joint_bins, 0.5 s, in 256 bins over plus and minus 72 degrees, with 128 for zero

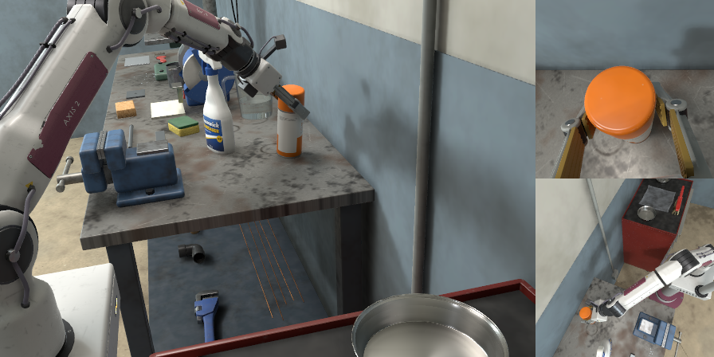R joints -52 48 66 -37 28 -115, 586 602 133, 62 34 -71, 31 -93 -18, 64. Camera 283 -650 521, 16 90 -41, 98 -21 -8

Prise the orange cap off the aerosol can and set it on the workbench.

130 121 147 91 118 197 104
